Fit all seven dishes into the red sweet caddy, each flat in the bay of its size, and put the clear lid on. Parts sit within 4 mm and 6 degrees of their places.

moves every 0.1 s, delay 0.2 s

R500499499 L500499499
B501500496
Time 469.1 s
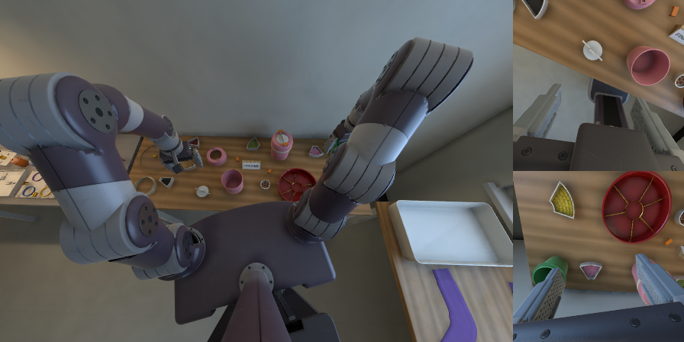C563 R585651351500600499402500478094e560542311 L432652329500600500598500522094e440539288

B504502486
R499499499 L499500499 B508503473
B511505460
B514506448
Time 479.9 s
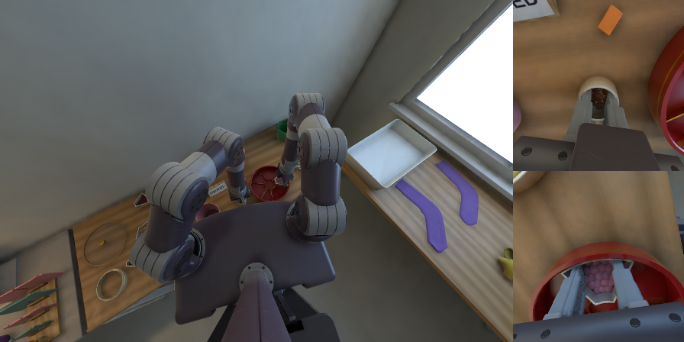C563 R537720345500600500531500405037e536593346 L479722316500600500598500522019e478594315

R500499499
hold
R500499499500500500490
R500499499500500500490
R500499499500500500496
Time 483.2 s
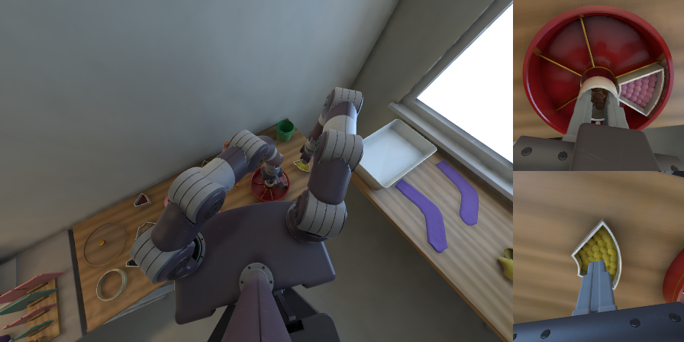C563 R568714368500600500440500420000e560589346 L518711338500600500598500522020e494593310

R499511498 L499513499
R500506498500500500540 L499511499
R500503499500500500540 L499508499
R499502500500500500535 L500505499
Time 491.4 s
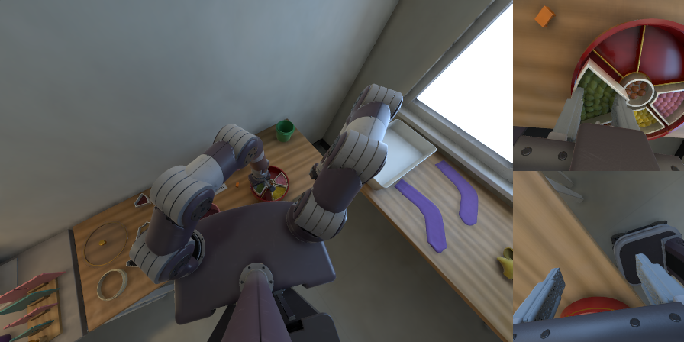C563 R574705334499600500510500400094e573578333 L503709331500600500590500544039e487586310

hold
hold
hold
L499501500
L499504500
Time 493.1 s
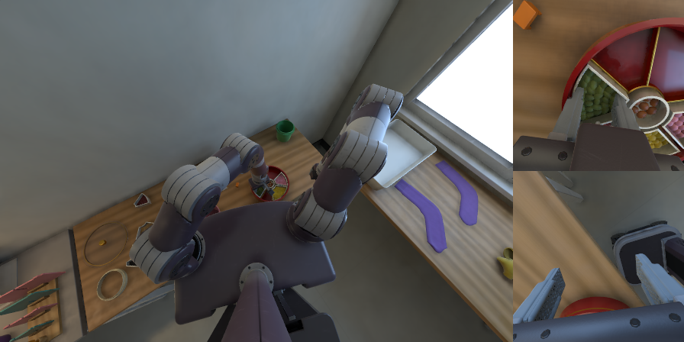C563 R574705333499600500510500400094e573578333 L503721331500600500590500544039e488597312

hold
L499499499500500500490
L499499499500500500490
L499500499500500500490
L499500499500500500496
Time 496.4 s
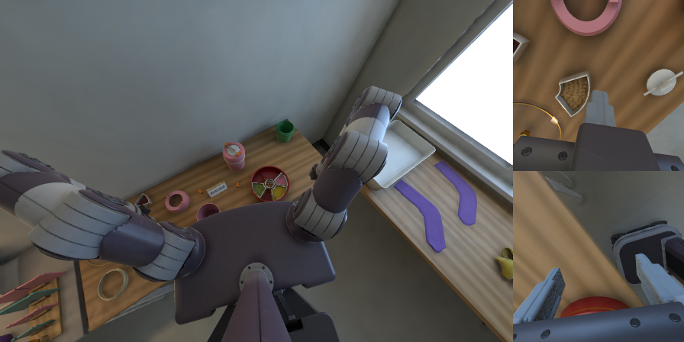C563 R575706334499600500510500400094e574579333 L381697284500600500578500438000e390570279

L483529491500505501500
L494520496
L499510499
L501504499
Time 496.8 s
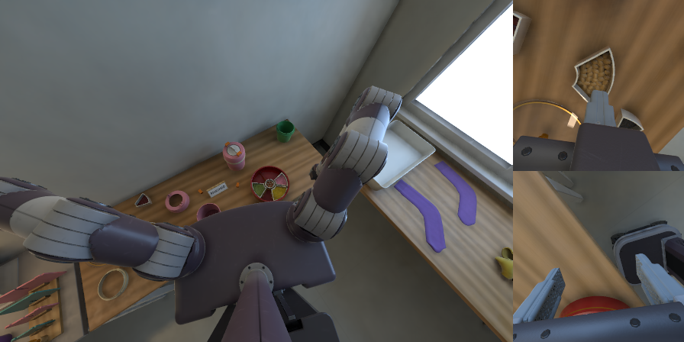C563 R575706334500600500510500400094e574579334 L367707278501600500569500427000e381582273

L501501499
L500499499500500500500
L500499499
hold
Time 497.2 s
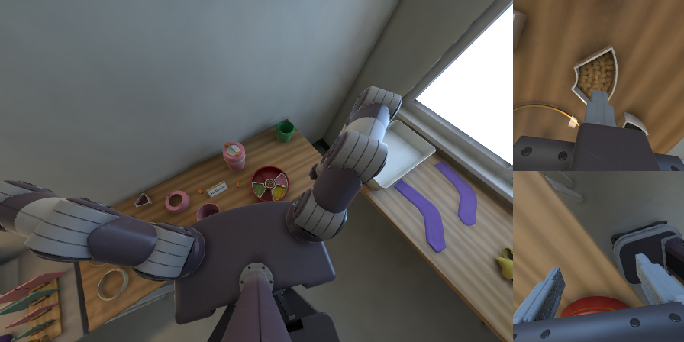C563 R575706334500600500510500400094e574579333 L366710278500600500568500427000e380584273

L500503501500501500500
L499509503500502500500
L499516503500502500500
L499522502
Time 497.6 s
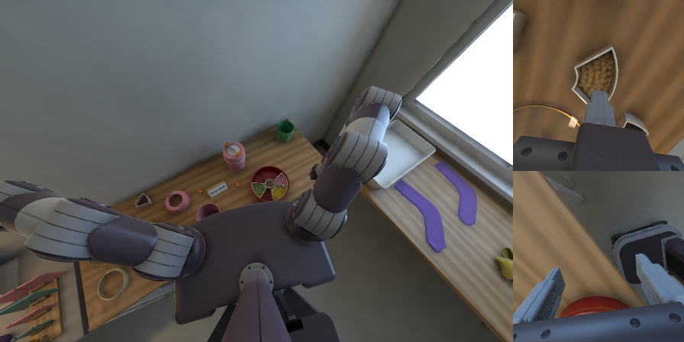C563 R575706334500600500510500400094e574579333 L366711278500600500568500427000e380585273

L499522500
L500519499
L501513499
L501507500
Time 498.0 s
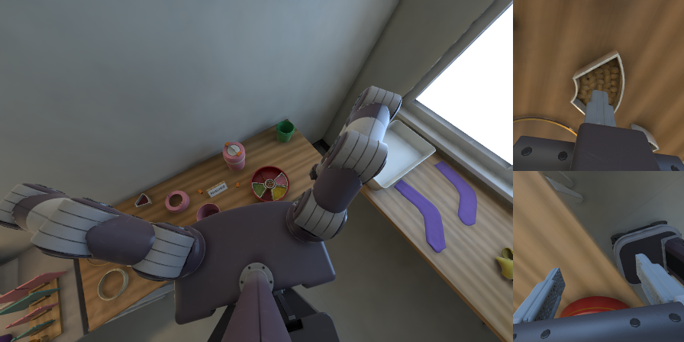C563 R575706334500600500510500400094e574579333 L366720279500600500567499426000e378593274

L500503500500500500540
L500502499500500500540
L501501499500500500538
hold
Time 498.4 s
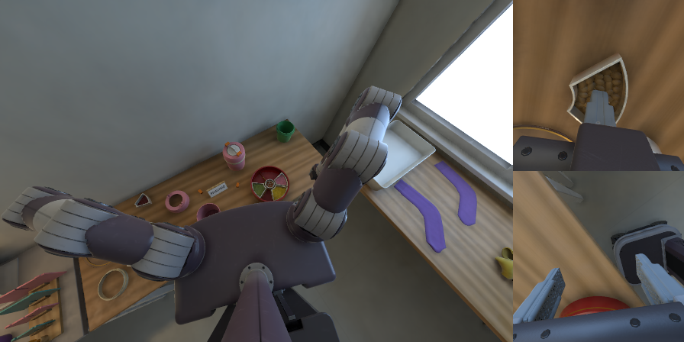C563 R575706334500600500510500400094e574579333 L366724279500600500567500426000e377597275

hold
hold
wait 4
L501500500
hold
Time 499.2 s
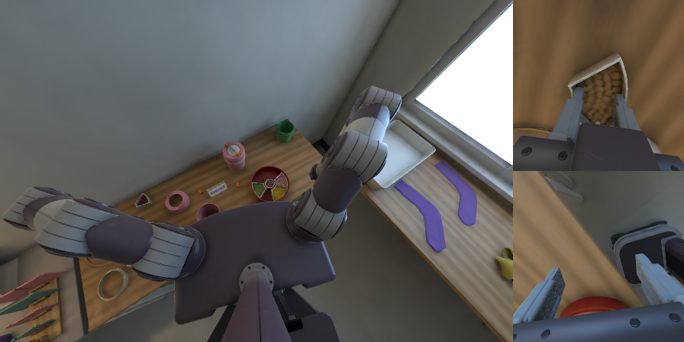C563 R575706334500600500510500400094e574579333 L366724279500600500567500426039e377598275

hold
L501493499
L502484500
L505467502501498501500
L511453505501494501500
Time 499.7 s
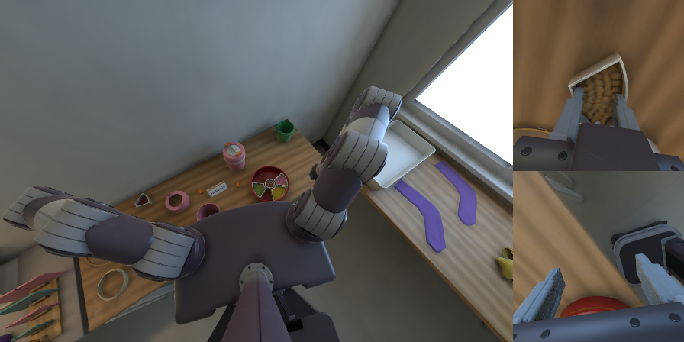C563 R575706334500600500510500400094e574579333 L366723279500600500567499426039e377597275

L525445512500488500500
L539445519500482499500e536447514
L550450524500478499500
L556457526500476499500
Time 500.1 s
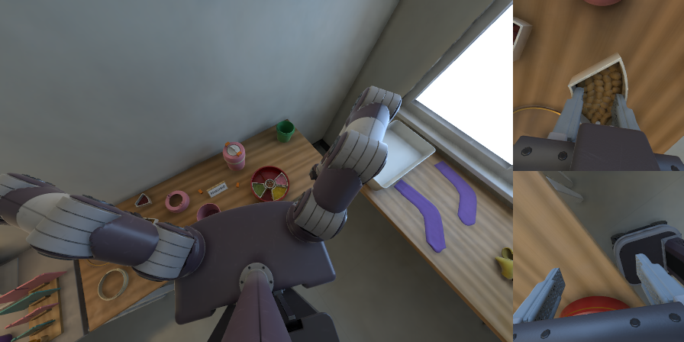C563 R575706334500600500510500400094e574579333 L370709281499600500571501430039e384579277

L557472528500476499500
L557488529500475499500
L557496529500475499500
L557497529500475499500
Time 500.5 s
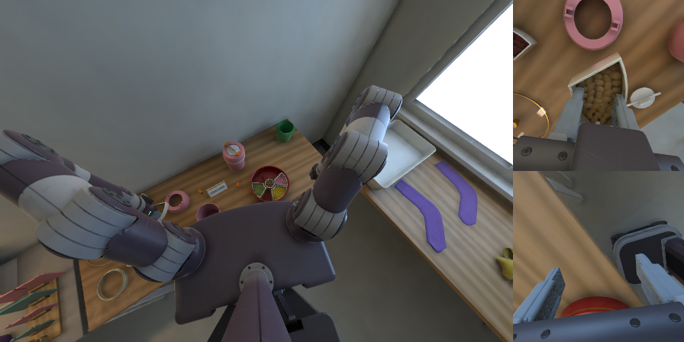C563 R574705334500600500510500400094e573578333 L394687293499600501592501461039e401561287

L557497529501476498500
L557498529501476498500
L558498529501475498500
L558498530501475499500
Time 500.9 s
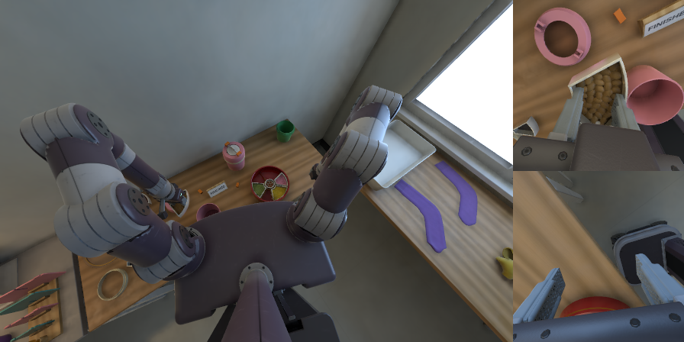C563 R574705334500600500510500400094e574578333 L418687304498600499600502497039e422560298

L558498530501475499500
L558498529501475498500
L558498529501476498500
L558498529501476498500
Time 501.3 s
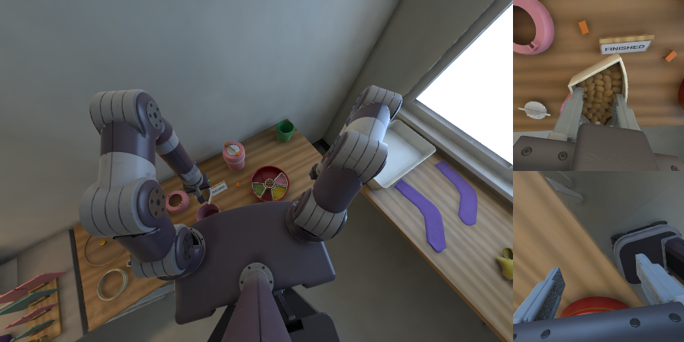C563 R574706334500600500510500400094e573578333 L442687316497600499594503533039e444560310

L558499529501475499500e530520457
L558497530500475499500
L562494529498471502500
L567491536499467505500
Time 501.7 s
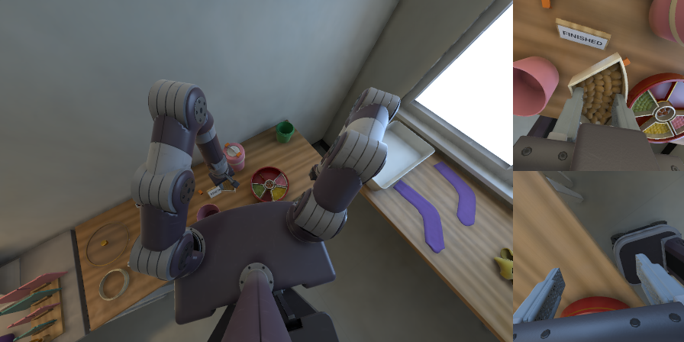C563 R574707333499600499510500400094e573580333 L465689327501600501579499562040e461562316

L569496539500467505500
L563499532501472501500
L556505528501475498500
L552511525501477498500
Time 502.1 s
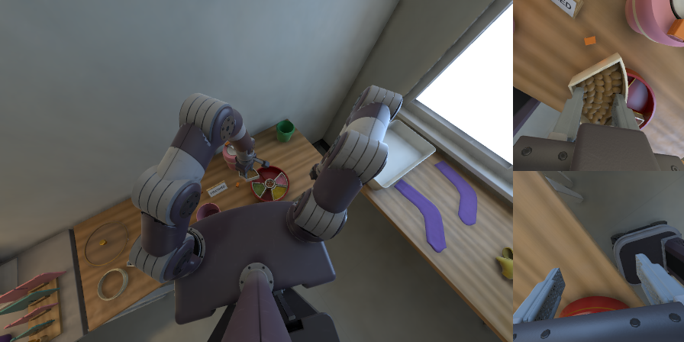C563 R574705334500600500510500400094e573578333 L492687341499600499548501588039e477567312

L544524520501480499500
L533535515501484499500
L519541509501490499500
L507539504
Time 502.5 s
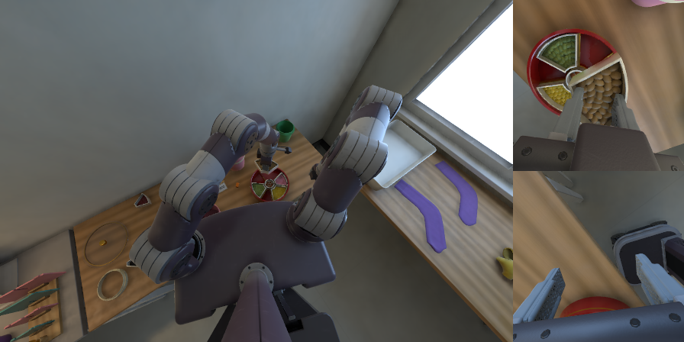C563 R574705333500600500510500400094e573578333 L514693351499600499516501599039e488582314

L501528500
L500515499
L500506499
hold
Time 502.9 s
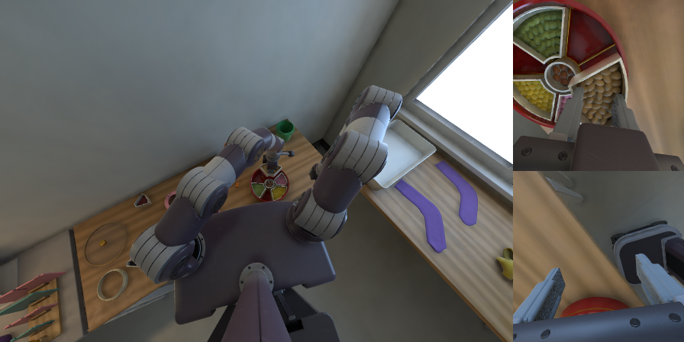C563 R574706333499600500510500400094e573578333 L519708353499600499507501600039e491598316

hold
hold
hold
hold
hold
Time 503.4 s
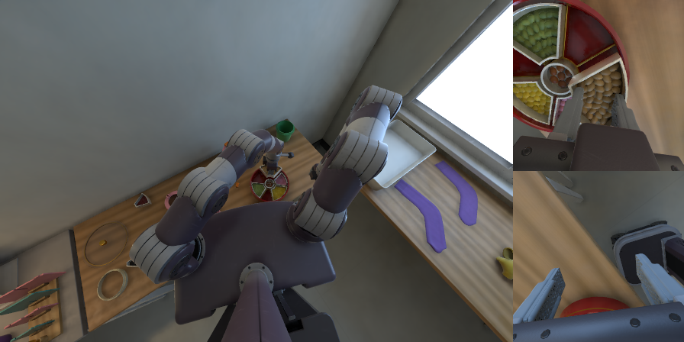C563 R574706333499600500510500400094e573578333 L519710354499600500507500600039e492600317

hold
hold
L498498499
hold
hold
Le494508492
Le494508492
Le494508492
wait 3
L499501499500500499500
L499504500
L499509500
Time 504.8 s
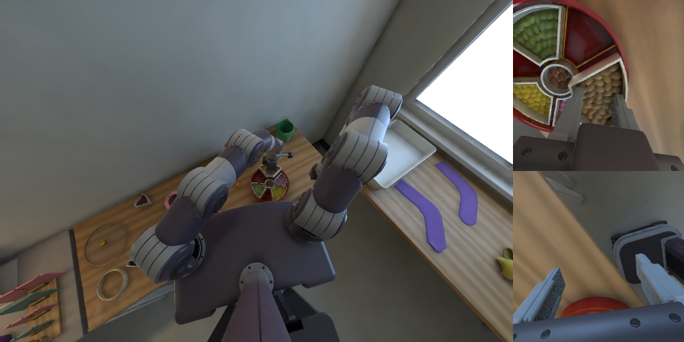C563 R574706333499600500510500400094e573578333 L519710354499600500507500600039e491600317

L499512500
L499514499
L499514499
L499513498
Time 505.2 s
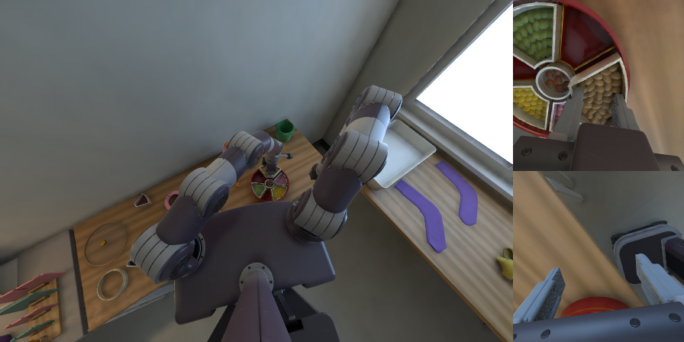C563 R574706333499600500510500400094e573578333 L518714354500600500507500600039e491604317

L500510499
L500507499
L499505499
hold
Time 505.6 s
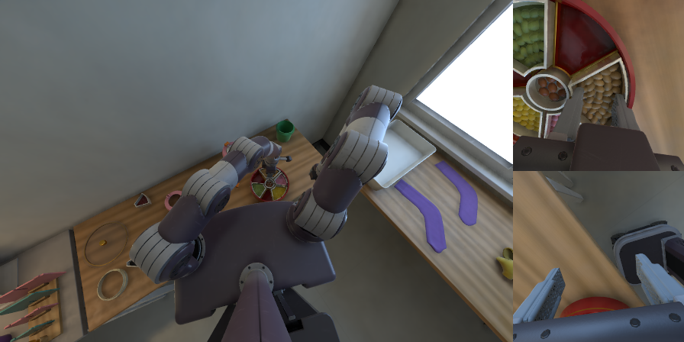C563 R574706333499600500510500400094e573578333 L519720354500600500507500600039e491610318

L499500499
hold
hold
L500500499500500500490
L500500499500500500490
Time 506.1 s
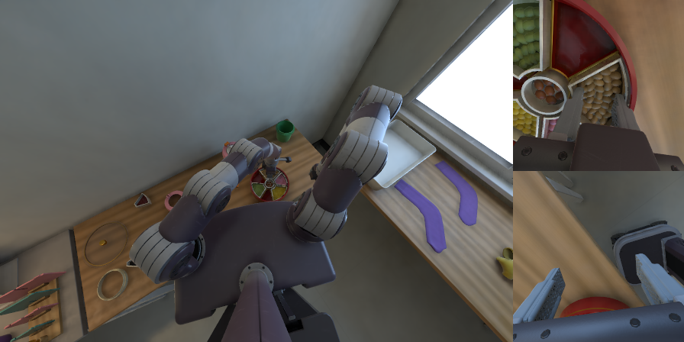C563 R574706333499600500510500400094e573578333 L518722354500600500507500600039e491611318

L499499498500500499490
L499499499500500499496
L499499499
hold
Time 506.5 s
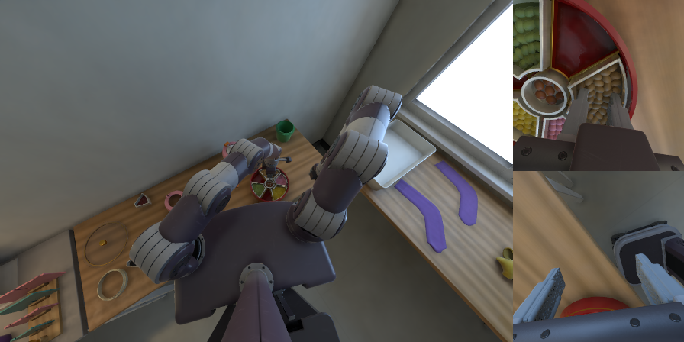C563 R574706333499600500510500400094e573578333 L518722354500600500507500600025e491611317

L500495499500500500474
L499489499
L496476496
L490460492501499500500
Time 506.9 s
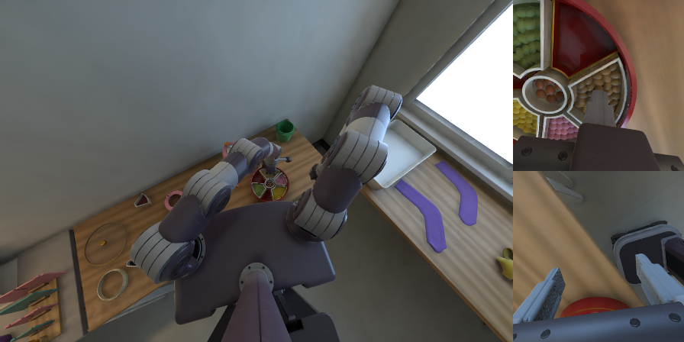C563 R574706333499600500510500400094e573578333 L519721354500600500507500600000e491611318

L479450485500498500500
L465450475500497501500
L454461467500497501500
L448479462499497501500
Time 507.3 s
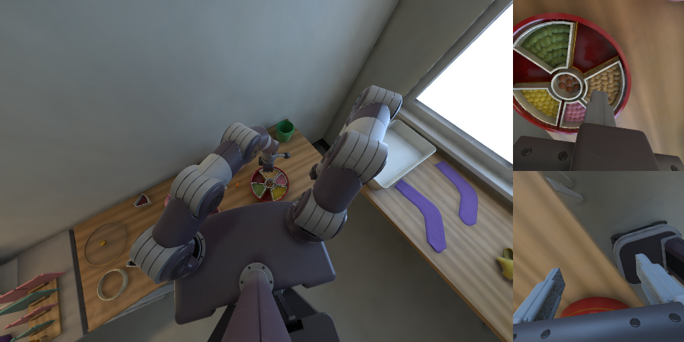C563 R574706333499600499510500400094e573578333 L512704350501600501505499600000e489593317

L445491460499496501500
L444498460499496501500
L444500460499496501500
L445500460499496501500
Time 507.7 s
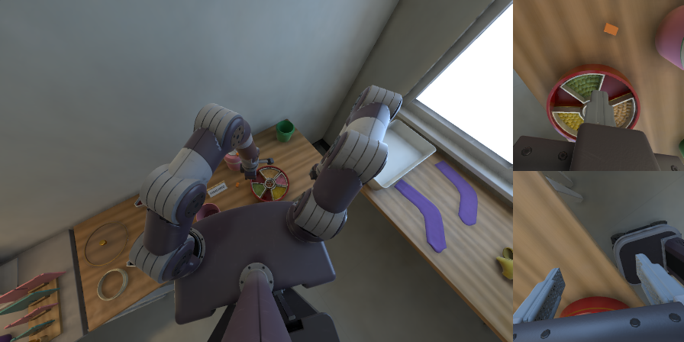C563 R574706334499600500510500400094e573578333 L491696334501600501500499600000e479574313

Re500500499 L444500459499496501500e469493504
L444501460499496500500e465496506
Re500500499 L445501460500497500500e458500505
L445500460500497501500
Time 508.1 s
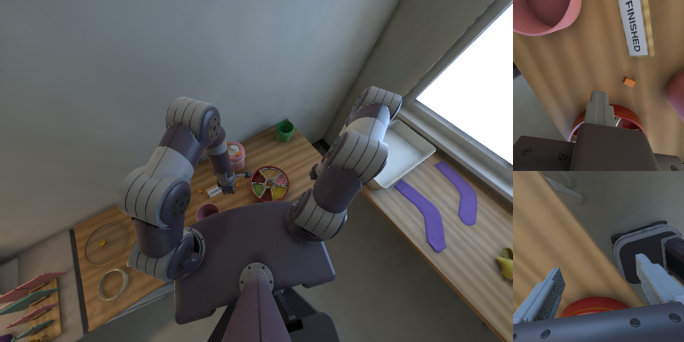C563 R574706334499600500510500400094e573579333 L467696318501600500494500600000e467569313

L444500459500496501500
L443500459500496501500
L443500459499496502500
L444500459499496502500
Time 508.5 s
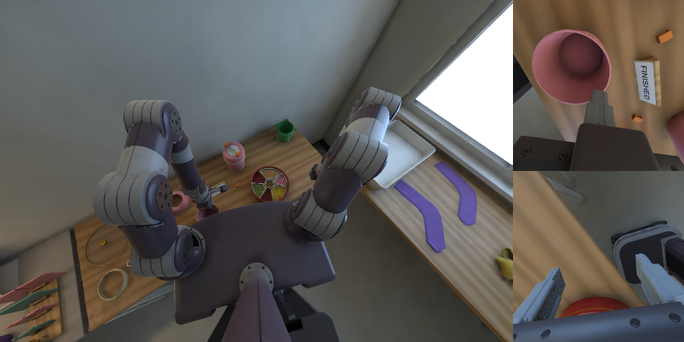C563 R574706334499600500510500400094e573579333 L447697303502600500490500599000e445570314

L444500458500497502500
L445500459500497502500
L446500458499496501500
L446500458499496501500
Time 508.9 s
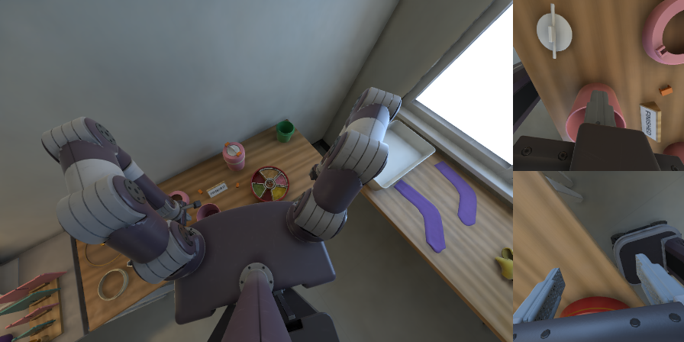C563 R575706334499600500510500400094e574579332 L421697285501600501484499599000e411572301

L445500459499496501500
L446499459498496501500
L445499459498496501500
L445499460499496501500
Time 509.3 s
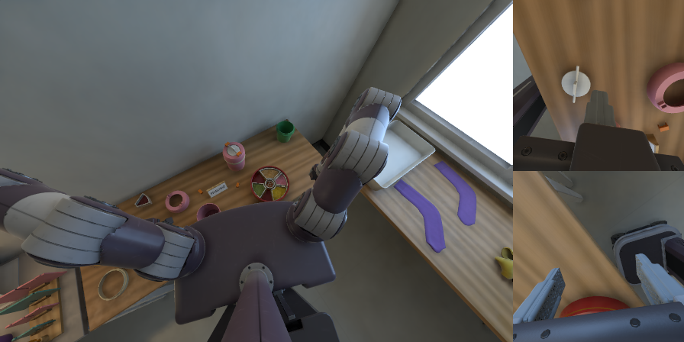C563 R575706334499600500510500400094e574579333 L398697269501600501479499598000e389570273

L447503462499497501500
L451509464499497501500
L460519471500497501500
L472529480
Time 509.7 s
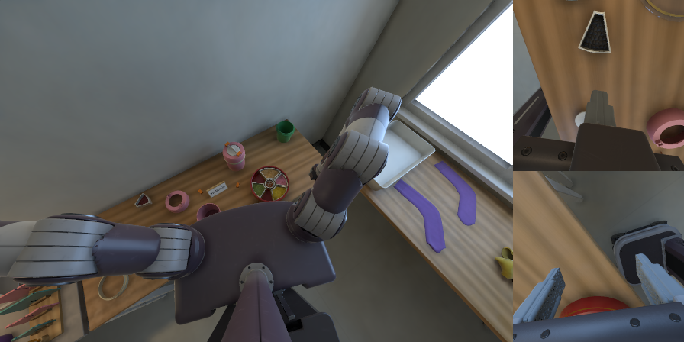C563 R575706334499600500510500400094e574579333 L375698253501600500474500596000e383570254

L484529489500499501500
L494521495
L499511498
hold
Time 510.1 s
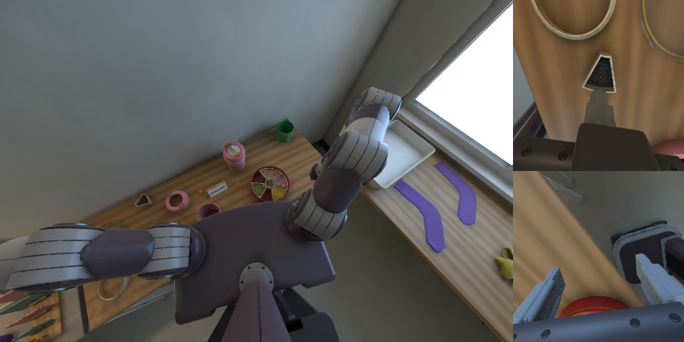C563 R575706334500600500510500400094e574579333 L365709246501600500471500596000e378582246

hold
hold
L501500500
L501501500
L500506502500499500500
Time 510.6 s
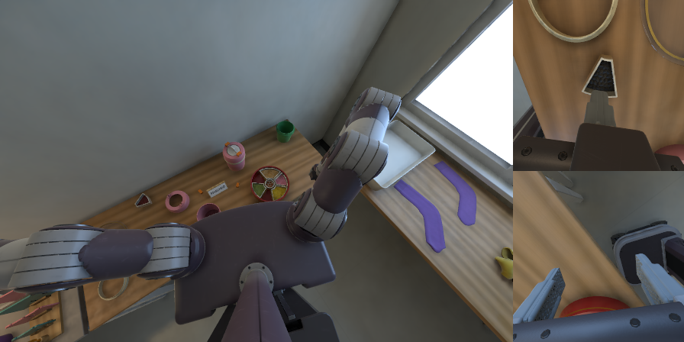C563 R575706334500600500510500400094e574579333 L365711245500600500471500596000e377585246

L499511504500498500500
L500518503
L500522501
Re500500501 L500520499e501521500
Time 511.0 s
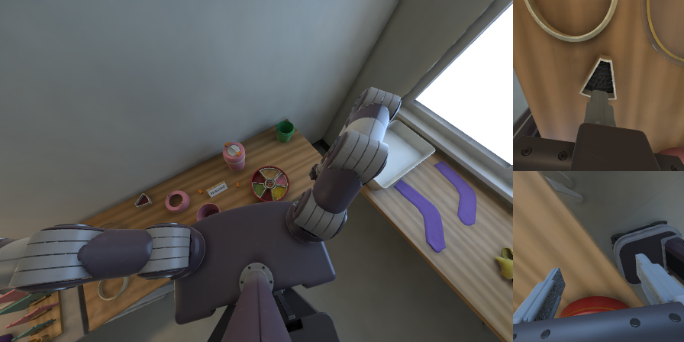C563 R575706334500600500510500400094e574579333 L365714246500600500470500595000e376587247

Re500500502 L500515499e504516501
R501500500e500500502 L501509500e504511501
Re500500501 L501505500500500500522
hold
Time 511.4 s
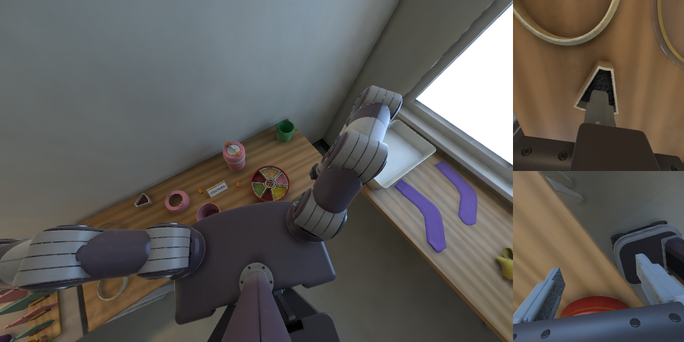C563 R575705334500600500510500400094e574578333 L365721246500600500469500595000e376595247

L500501499
hold
hold
L501495500
L501485500500500501500
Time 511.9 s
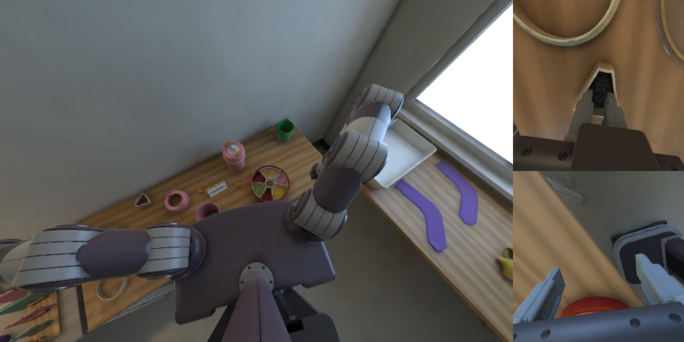C563 R575705334500600500510500400094e574578333 L364722246500600500469500595018e376596247

L503468503500502501500
L507453510500504500500
L517445524500510500500
L527445538500516500500
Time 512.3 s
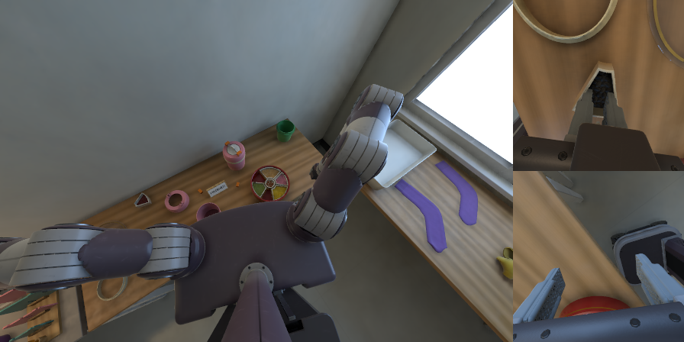C563 R575704334500600500510500400094e574578334 L365716247499600500470500596018e378589247

L536451547500519499500
L542458552500521499500
L545474552500522499500
L545489549500522499500
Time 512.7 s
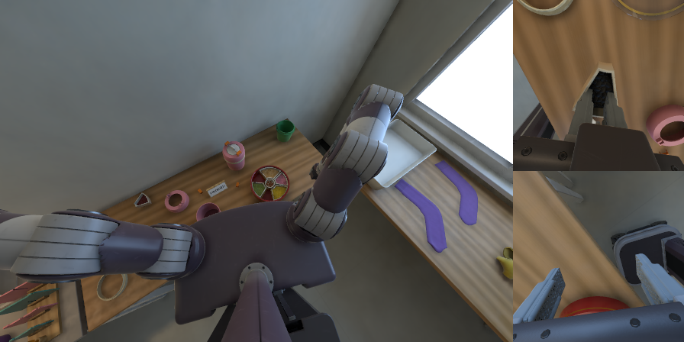C563 R575705334500600500510500400094e574578334 L375693261499600500490500600018e388567259

L547497547499522499500
L547498544499522499500
L549498542500523499500
L550498540501523500500
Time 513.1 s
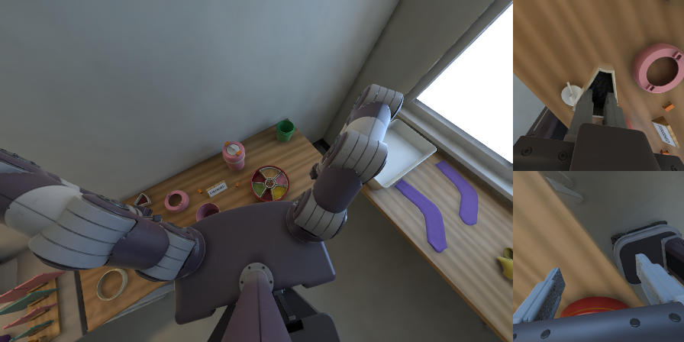C563 R574705334500600500510500400094e574578333 L395687282499600500523501597018e399559279

L552498537501522500500
L554498534501522499500
L555498531501522498500
L557498529501523498500
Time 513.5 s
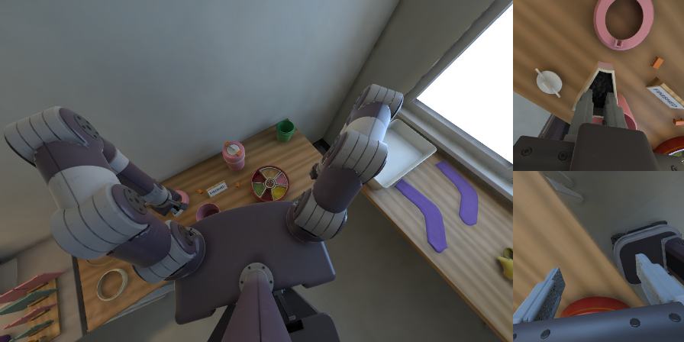C563 R574705334500600500510500400094e574578333 L416687298498600499553502585018e418559297

L558497526501523499500
L560497524500522499500
L562497521500522499500
L563497519500523499500
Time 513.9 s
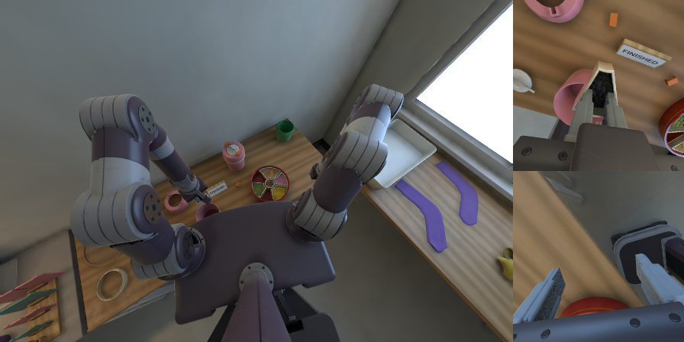C563 R574705334500600500510500400094e574578333 L440687310498600500578501562018e441560306

L564496516500522499500
L566496513500522499500
L567496510501523499500
L567498507501522499500
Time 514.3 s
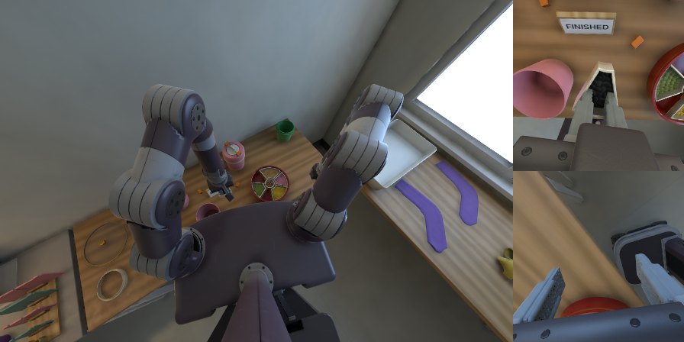C563 R574705334500600500510500400094e573578333 L467687317499600499594501534018e464560311

L568505502500522499500
L567512499500522499500
L556525498500519499500
L541536497500514499500
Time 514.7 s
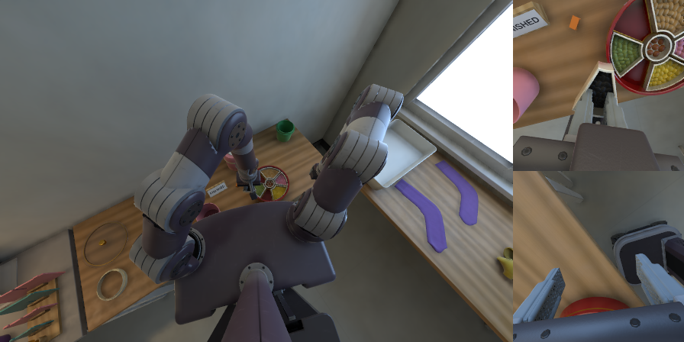C563 R574705334499600500510500400094e573577333 L495688320499600499600501502018e484563305

L524541497500508498500
L510539498501504498500
L502528499
L500516499
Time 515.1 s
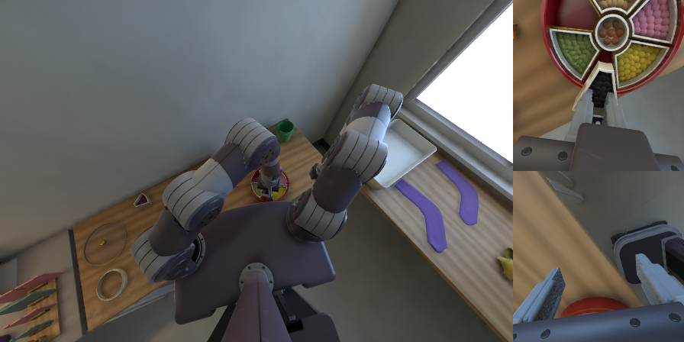C563 R574705334499600500510500400094e573577333 L512700319498600499598502481018e497578304

hold
L499501499
hold
hold
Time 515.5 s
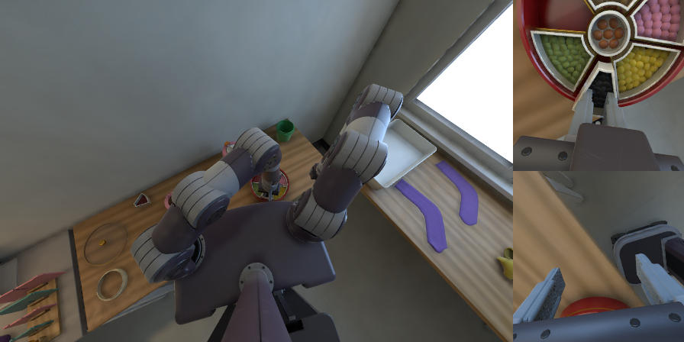C563 R574705334499600500510500400094e573577333 L514710319500600500598500479018e499586306

hold
L499501498499500500500
L498504498499501500500
L498508498
L499510498
